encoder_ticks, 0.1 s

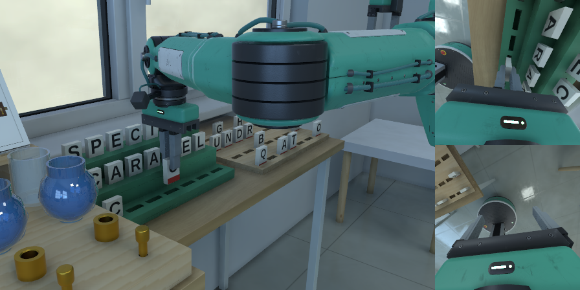R joints 116 53 -90 117 -67 101 -114, 467 -236 266, 0 0 -100, 0 -100 0, 110. L joints 81 95 -84 112 90 -87 -60, 417 559 59, 0 -1 -100, 97 23 0, 11. Torso joints 475. Base. Camera -266 1002 369, 73 -60 -32, -63 -78 2
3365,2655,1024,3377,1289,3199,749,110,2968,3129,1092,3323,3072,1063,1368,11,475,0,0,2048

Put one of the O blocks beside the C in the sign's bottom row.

3366,2654,1025,3376,1290,3201,748,110,2988,3162,1066,3266,3073,1069,1279,0,474,0,0,2048
